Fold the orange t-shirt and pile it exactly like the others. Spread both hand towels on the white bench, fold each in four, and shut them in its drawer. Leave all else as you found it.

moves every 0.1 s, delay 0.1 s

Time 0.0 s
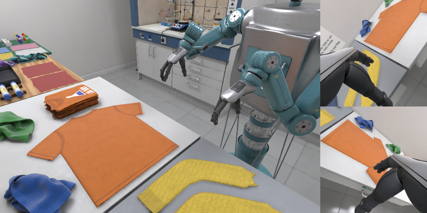C533 R515593462500600500411500455096t515488623i521606624m504606625e545582535 L558602392500600500589500545096t515512623i521394624m504394625e626608393

hold
B501498501
B502491503
B504482507
B506473510
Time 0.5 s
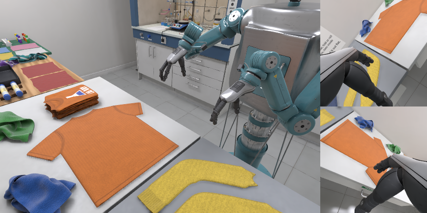C533 R514593462500600501411500454096t515488623i521606624m504606625e544582536 L557602393500600500589500546096t515512623i521394624m504394625e625608394

B507465513
B509458516
B511452518
B513446520
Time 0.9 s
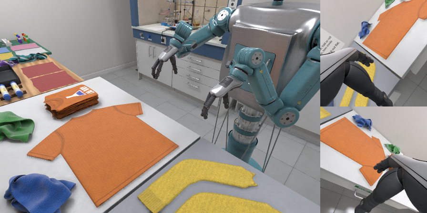C533 R503592470500600500413500450096t515488623i521606624m504606625e531582544 L550602403500600500587500550096t515512623i521394624m504394625e618608405

B514442522
B515438524
B515436525
B515434526
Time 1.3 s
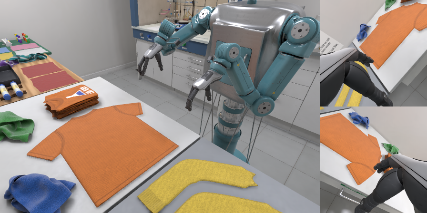C533 R484593481500600500417500444096t515488623i521606624m504606625e508582556 L536602417500600500583500556096t515512623i521394624m504394625e605608424

B515434525
B515435525
B515437524
B514440523
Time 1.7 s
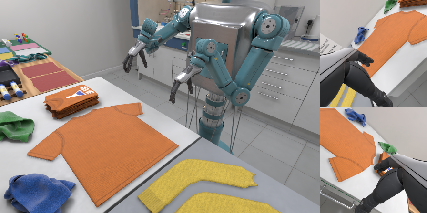C533 R463593492500600500422500438096t515488623i521606624m504606625e481582569 L519602433500600500579500562096t515512623i521394624m504394625e588608444

B513445521
B512451519
B510457517
B508463514
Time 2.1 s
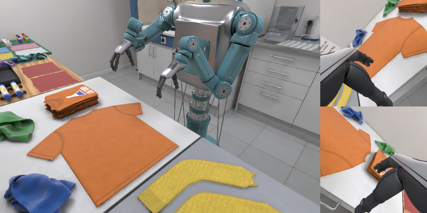C533 R445593499500600500426500433096t515488623i521606624m504606625e457582577 L505602444500600500574500567096t515512623i521394624m504394625e572608460

B506471511
B505479508
B503488504
hold
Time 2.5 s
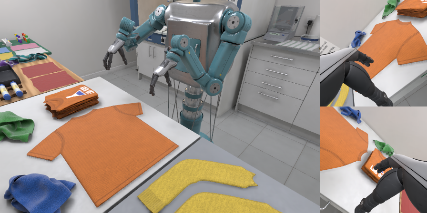C533 R437593503500600500428500431096t515488623i521606624m504606625e444582581 L498602449500600500572500569096t515512623i521394624m504394625e563608468

hold
R506500494500499500500t500501500i500499500m500499500 L503500490500502500500t500499500i500501500m500501500e505499487 B500500500
R509501490t500506501i500494501m500493500 L504500480500504500500t500494501i500506501m500507500e510498475
R511501487500499500500t500511501i500489501m500488500 L505501475500504500500t500489501i500511501m500512500e513497469
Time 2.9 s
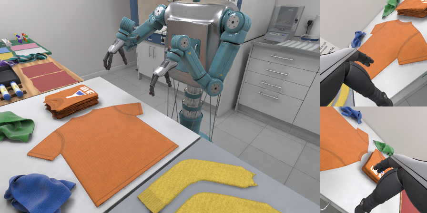C533 R437593501500600500428500430096t515489623i521604625m504606625e443582581 L498602446500600500574500568096t515511623i521396625m504394625e563608467

R512501487500498500500t500515501i500486501m500488500 L506501475500504500500t500485501i500514501m500512500e515496470
R513502487t500513500i500488500m500488500 L506501476500505500500t500487500i500512500m500512500e517494470
R512504487500498500500t500512500i500489500m500488500 L505502476500505500500t500488500i500511500m500512500e518493472
R512504486500498500500t500513500i500489500m500488500 L505503475500505500500t500487500i500511500m500512500e517495478
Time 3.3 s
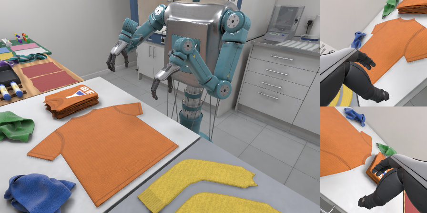C533 R442594496500600500430500429070t515505624i521589626m504591625e444584574 L500602436500600500578500563070t515495624i521411626m504410625e569606454

R512505486500498500500t500513500i500488500m500488500 L505504473500506500500t500487500i500512500m500512500
R513506486500498500500t500511500i500488500m500488500 L506504473500506500500t500489500i500512500m500512500
R513507485500498500500t500505500i500497500m500492500 L506505474500506501500t500495500i500503500m500507500
R513508485500498500500t500508499i500494499m500497499 L506506474500506501500t500493499i500506499m500503499
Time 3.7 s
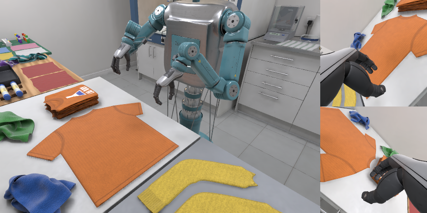C533 R447596490500600500432500427041t515519624i521574626m504575625e445586568 L502604425500600500583500556041t515481624i521425626m504425625e575604447

R513510485500498500500t500499500i500497500m500498500 L506507473500507500500t500501500i500503500m500502500
R513511486500497500500t500503500i500496500m500497500 L505508474500507500500t500497500i500504500m500504500
R513512486t501510498i500493499m500495499 L505508475500507500500t501489498i500507499m500505499
R513513487499498500500t500501500i500499500m500498500 L505509476500507500500t500499500i500501500m500501500
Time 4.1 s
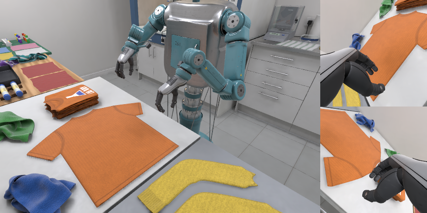C533 R453600484500600501435500424035t515522624i521571625m504572625e448589562 L505607414500600500588500547035t515478624i521429625m504428625e581602442

R512513487499497500500t500507499i500494499m500497500 L505509476500507500500t500494499i500505499m500502500
R511514487500497500500t499496501i500503501m500501501 L504510478500507500500t499504501i500497501m500499501
R511514488500497500500 L504510479500507500500
R510515489m500501500 L504511481500507500500
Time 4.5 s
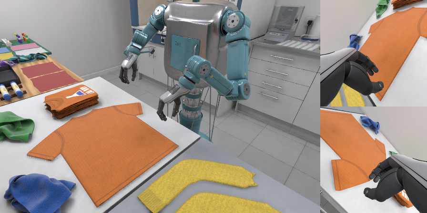C533 R458606478500600500437500422028t515526624i521568625m504570625e451591559 L506611404500600500593500538028t515474624i521432625m504430625e584600438

R509515490500498500500i500501500 L504511483500507500500i500499500
R509515491500498500500 L502510485500506501500
R508514492500497500500 L502510486500506501500
R507514492 L502510488499506500500
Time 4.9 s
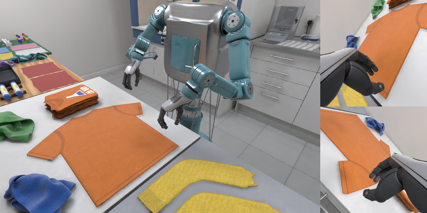C533 R462612474500600500440500420032t515523624i521570626m504570625e454594557 L508615397500600501596500528032t515476624i521430626m504429625e586598435

R506514493500498500500 L502510489499505500500
R506515494 L502511491500505500500
R505516495499498500500 L501513492500504500500
R504517495 L501514493500504500500
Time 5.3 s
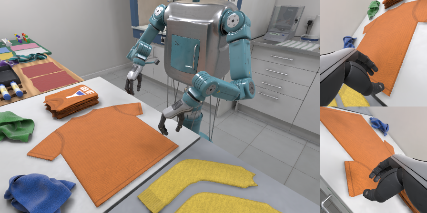C533 R464618471499600500442500418032t515523624i521570626m504570625e456596556 L509620393500600500598500521032t515476624i521430626m504429625e587596434

R503518496500498500500 L501515494500503500500
R504518496 L501515494500503500500
R504517496 L501514496500503500500
R502511498 L500508498
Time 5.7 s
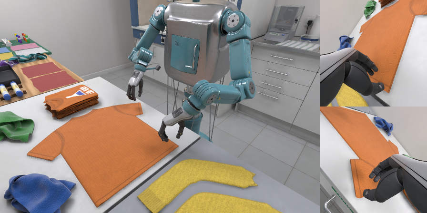C533 R466626469500600500444500417032t515523624i521570626m504570625e458598557 L509626390500600500599500516032t515476624i521430626m504429625e587596434

L500503499
R500500500500499500500
hold
hold
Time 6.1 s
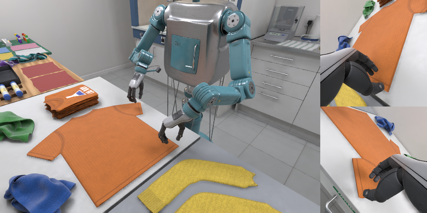C533 R466627469500600500445500417032t515523624i521570626m504570625e459598557 L509628390500600500599500515032t515476624i521430626m504429625e587596434

R499502500 L500502500
R499504499 L499504499
R498506499e498499501 L498506499
R498507499e498499501 L498507498
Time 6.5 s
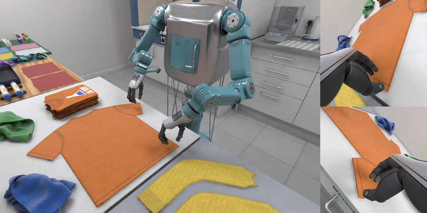C533 R466629469500600500445500417032t515523624i521570626m504570625e459598557 L509629389500600500599500515032t515476624i521430626m504429625e587596434

R498508499e500500502 L499508499
R499509499e502501502 L499509499
R500509499 L499509500
R500509500 L500509500
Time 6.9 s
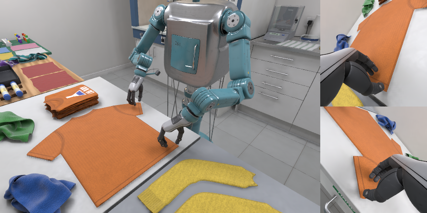C533 R465632468499600500445500417032t515523624i521570626m504570625e459598558 L508632389500600500599500515032t515476624i521430626m504429625e586597434

R500507500 L500507500
R500505500 L500505500
hold
R500501500
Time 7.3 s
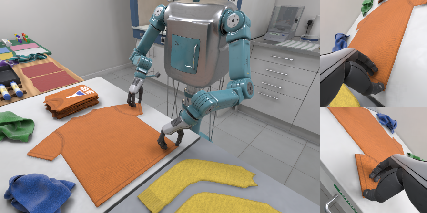C533 R465635468499600500445500417032t515523624i521570625m504570625e460599559 L508635389500600500599500515032t515476624i521430625m504429625e586597435

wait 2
Rt501500500 L500501500
Ri500501500
R499501500t500505500i500495500m500496500 L499501500t500495500i500505500m500505500
R499501499 L498501500
R498501498i500495500m500495500 L498501500t500495500i500505500m500505500
R498501497t500504500i500494500m500495500 L498501499t500496500i500506500m500505500
Rt500504500i500494500m500495500 L497501499t500496500i500506500m500505500
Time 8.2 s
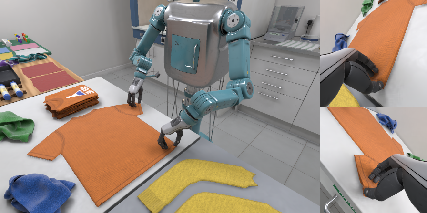C533 R465635468499600500445500417023t515528624i521566626m504566625e460599558 L507635389500600500599500515023t515472624i521434626m504434625e586597435

R499501498t500504500i500494500m500495500 L497501499t500496500i500506500m500505500
R499501498t500504500i500494500m500495500 L498501500t500496500i500506500m500505500
R498501497t500504500i500494500m500495500 L498501500t500496500i500506500m500505500
Rt500504500i500493500m500495500 L498501499t500495500i500507500m500505500
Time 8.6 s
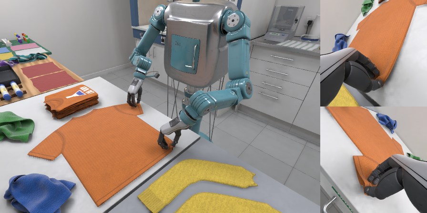C533 R464635467499600500445500417013t515532624i521559626m504560625e460598558 L506635389500600500599500515013t515468624i521441626m504440625e584597435

R499501498t500505500i500493499m500495500 L497501499t500495500i500507500m500505500
R499501498t500505500i500493499m500495500 Lt500495500i500507499m500505500
Rt500505500i500493499m500495500 Lt500495500i500507498m500505500
Rt500505500m500495500 Lt500495500m500505500
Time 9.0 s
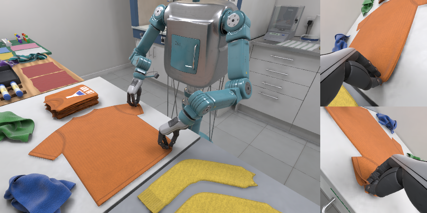C533 R464635466499600500445500417002t515536625i521552626m504554625e460598557 L505635389500600500599500515001t515463625i521448626m504446626e584597435

Rt500507500m500495500 Lt500493500m500506500
Rt500504499i499497499m500499500 Lt501491497i499506498m500503498
Rt502519493i498487495m500495497 Lt502476490i498516494m500507496
Rt504533485i497478489m501490494 Lt504463481i496525488m501512493
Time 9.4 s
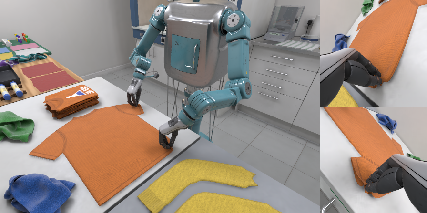C533 R464634466500600500445500417000t515537626i522551626m504550626e460598557 L505634389500600500599500515000t515462626i522449626m504450626e584597434

Rt506542477i496472484m501487492 Lt506459478i498528485m501513493
hold
Lt507465480
Li497522487
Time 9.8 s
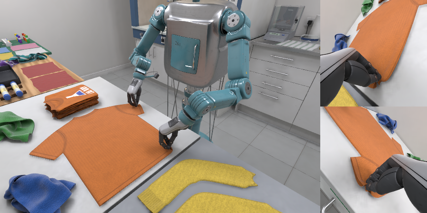C533 R464634466500600500445500417000t515539625i522550626m505549625e460598557 L505635389500600500599500515000t512454623i521455624m503451625e584597435

Rt506539478m501488493 Lm501513492
R500501500
hold
hold
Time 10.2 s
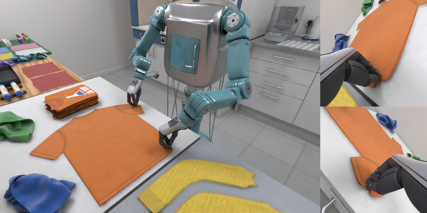C533 R464635466500600500445500417000t514541624i522550625m503549625e460598557 L505635389500600500599500515000t513454623i521455624m504450625e584597435

hold
hold
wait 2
R500499500 L500499500
R500496500 L500497500
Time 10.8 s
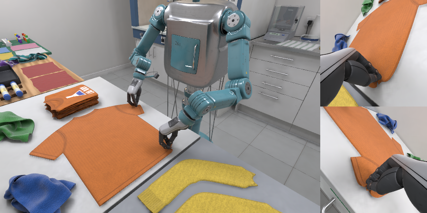C533 R464635466500600500445500417000t514541624i522550625m503549625e460598557 L505635389500600500599500515000t513452622i521456624m504450625e584597435

R500494500 L500494500
R501493501 L501492501
R502493502 L502492502
R503493503 L503493503
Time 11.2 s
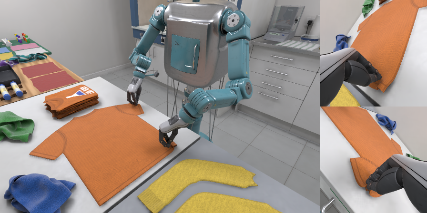C533 R464633466500600500445500417000t514542624i522549625m503549625e459598557 L505633389500600500599500515000t513452622i521456624m504450625e584597434

R503494503 L503494503
R504495504 L504495504t503502501i500496501m500501499
R504496504 L504497504
R504497504 L504498504t502502501m500500499
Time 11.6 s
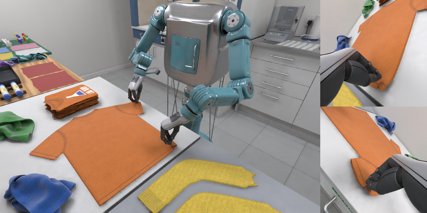C533 R465630468499600500445500417000t514542624i522549625m503549625e459598557 L507630390500600500599500515000t512453623i521453625m504449626e586597434

Lt503488495i499508497m500506497
Lt503491495i500507497m500505497
L500500500t502499499i500502500m500502499
Lt501504501i500497501m500501500
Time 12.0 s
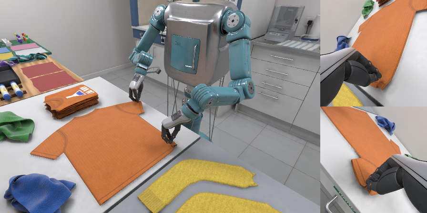C533 R466629469499600500445500417000t514542624i522549625m503549625e459598557 L508629391500600500599500515000t513452622i523453624m503449626e587597435

Lt501503500i500498501
Lt501502500i501499501
L500500500500503500500t501505500i502497501m500498500
L500500501500506500500t500515502i502487503m499488502
L500500501500509500500t500527502i501474503m499480502
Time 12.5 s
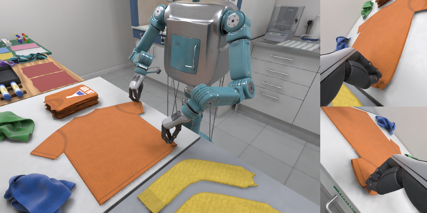C533 R466629469500600500445500417000t514542624i522549625m503549625e459598557 L508629391500600500599500512000t512455622i523451625m503448626e587597434

L500500502500510500500t501527501i500473501m500477501
L499500502500511500500t501518500m501483499
L499500503500512500500i498491498m501491498
L500500503500514500500t501502500
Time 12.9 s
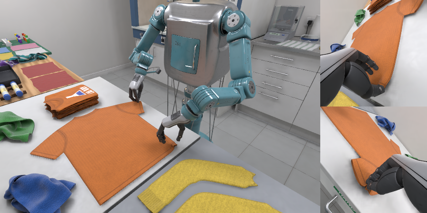C533 R466629468499600500445500417000t514542624i522549625m503549625e459598557 L508629392500600500600500497044t513483623i524424627m503423627e586595432

L499500502500515500500m501500499
L499500502500516500500i499500499
L499500503500516500500
L500500503500517500500t501499501
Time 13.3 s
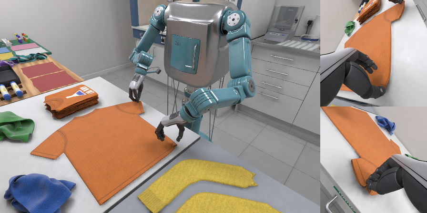C533 R466629468500600500445500417000t514542624i522549625m503549625e459598557 L508629393500600500597500475046t514484624i522423626m504422626e584592429

L499500502500518500500i499500500
L499501502500518500500
L498501503500517500500
L499501503500516500500
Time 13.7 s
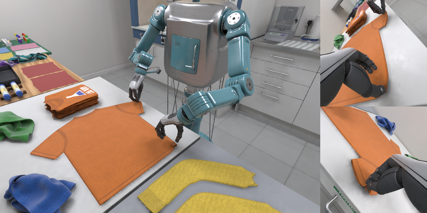C533 R466629468499600500445500417000t514542624i522549625m503549625e459598557 L507630394500600500587500451046t515483624i521423626m504422626e580589426

L499503503500513499500
L498505502500510500500
L498507502500508500500
L499507501500505500500
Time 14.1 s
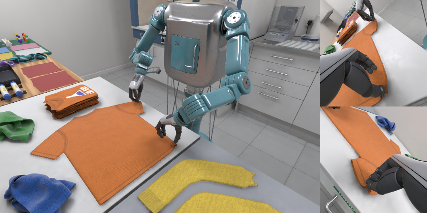C533 R466629468499600500445500417000t514542624i522549625m503549625e459598557 L506631395500600500577500436045t515483624i521423626m504422626e575586424

L500507501
L500506500500501500500
L500506500
L500505500
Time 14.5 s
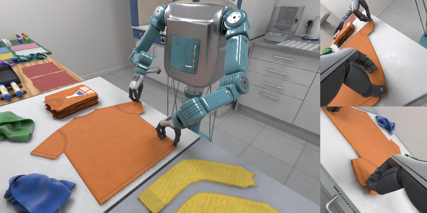C533 R466629468500600500445500417000t514542624i522549625m503549625e459598557 L506634396500600500575500433045t515483624i521423626m504422626e574586424

hold
L500501500
Lm500501500
Li501501500
Lt500497500i500503500m500503500
Lt500495500i500506500m500505500
L499501501i500506500m500505500
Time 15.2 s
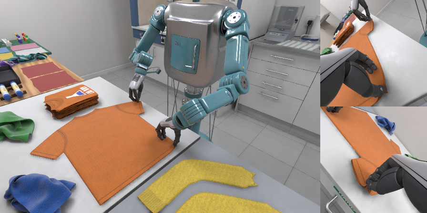C533 R466629469500600500445500417000t514542624i522549625m503549625e459598557 L506635396500600500575500433044t515483624i521424626m504424625e573586424

Lt500495500i500506500m500505500
L499501502t500495500i500506500m500505500
L499501501i500506500m500505500
L499501501t500495500i500506500m500505500
